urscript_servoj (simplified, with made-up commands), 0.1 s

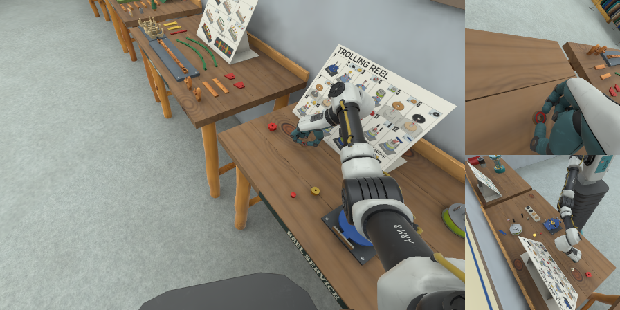R joints 44 26 58 54 -91 -69, 568 -366 892, 0 -1 -100, 50 86 0, 8, tips 18 30 106, 18 61 107, 7 44 67, -10 41 60, -22 40 54. Torso joints 385. Base. Camera 78 -18 1483, 63 -11 -77, -18 -98 0
servoj([0.7703, 0.4544, 1.0138, 0.9428, -1.5868, -1.2065])
rq_move(234)
set_thumb([0.018, 0.030, 0.106])
set_index([0.018, 0.061, 0.107])
set_middle([0.007, 0.044, 0.067])
set_ring([-0.010, 0.041, 0.060])
set_little([-0.022, 0.040, 0.054])
set_torso([0.385])
set_base([0.000, 0.000, 0.0000])

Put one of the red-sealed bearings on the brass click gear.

servoj([0.7153, 0.5058, 1.2464, 1.0136, -1.6910, -1.0513])
rq_move(243)
set_thumb([0.017, 0.032, 0.106])
set_index([0.018, 0.059, 0.106])
set_middle([0.007, 0.044, 0.068])
set_little([-0.021, 0.040, 0.054])
set_base([0.000, 0.000, 0.0001])
